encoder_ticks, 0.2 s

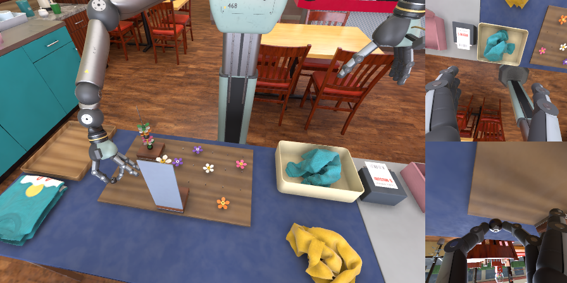R joints 73 52 -115 60 -22 13 -3, 665 -454 80, 44 20 -87, -37 93 3, 21, tips 0 -21 145, 23 94 136, 0 17 147, -23 90 139. L joints -23 136 23 115 -62 34 -127, 469 354 439, 0 0 -100, 0 -100 0, 126, tips 0 76 145, 23 -74 147, 0 -74 147, -23 -74 147. Torso joints 887. Base. Camera 1045 -38 718, -69 -7 -72, -10 99 0
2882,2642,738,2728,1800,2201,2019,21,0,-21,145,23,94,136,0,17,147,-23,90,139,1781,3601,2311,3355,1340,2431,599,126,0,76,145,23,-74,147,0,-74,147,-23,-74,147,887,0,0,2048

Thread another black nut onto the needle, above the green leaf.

2951,2722,743,2873,1742,2146,2010,6,0,-16,143,23,94,137,0,9,144,-23,95,135,1781,3601,2311,3354,1340,2430,599,126,0,76,145,23,-74,147,0,-74,147,-23,-74,147,887,0,0,2048
